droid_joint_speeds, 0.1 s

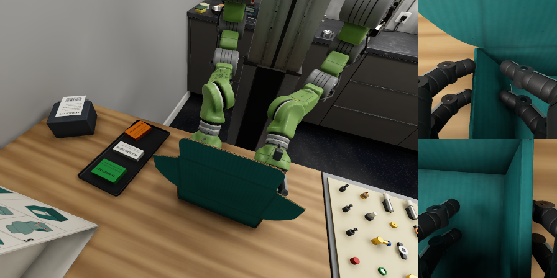R joints -9 -27 73 60 21 -90 123, 574 -144 909, 51 -2 -86, 4 -100 4, 57, tips 19 -36 146, 18 37 147, -18 36 147, -18 -38 147. L joints -25 -29 67 66 -7 -63 132, 605 44 951, 81 -2 -58, -6 -100 -6, 25, tips 18 20 145, 18 -20 146, -18 -22 145, -18 21 146. Torso joints 731. Base. Camera 879 -53 1427, -67 -15 -73, -30 95 9

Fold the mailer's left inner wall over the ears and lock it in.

[0.00, 0.00, 0.00, 0.00, 0.00, 0.00, 0.00, 0.67, 0.000, 0.000, 0.000, 0.000, 0.000, 0.000, 0.000, 0.000, 0.000, 0.000, 0.011, 0.000, -0.13, 0.00, -0.37, 0.12, -1.01, 0.52, 0.14, 0.92, 0.000, -0.010, -0.004, 0.000, 0.006, -0.011, 0.000, 0.010, -0.003, 0.000, -0.025, -0.015, 0.000, 0.000, 0.000, 0.00]
